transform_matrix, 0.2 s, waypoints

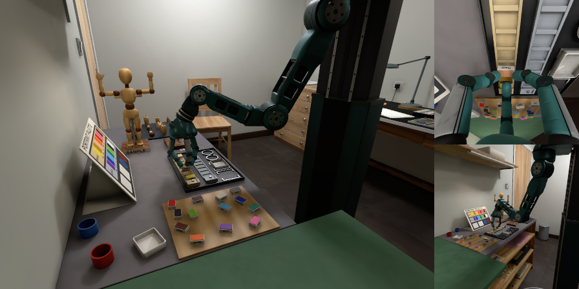R 489 -182 851, 4 22 -97, -77 63 11, 18, tips 0 -21 152, 18 11 152, -8 5 147. Base. Camera 795 501 1215, -50 -78 -37, -84 54 -1
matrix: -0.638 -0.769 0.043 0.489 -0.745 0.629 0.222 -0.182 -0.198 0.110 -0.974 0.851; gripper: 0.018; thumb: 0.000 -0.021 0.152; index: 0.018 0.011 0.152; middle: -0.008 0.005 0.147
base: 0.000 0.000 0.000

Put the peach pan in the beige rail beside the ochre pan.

matrix: -0.624 -0.780 0.038 0.489 -0.758 0.617 0.214 -0.181 -0.190 0.105 -0.976 0.844; gripper: 0.003; thumb: 0.000 -0.013 0.148; index: 0.008 0.005 0.147; middle: -0.008 0.004 0.147
base: 0.000 0.000 0.001
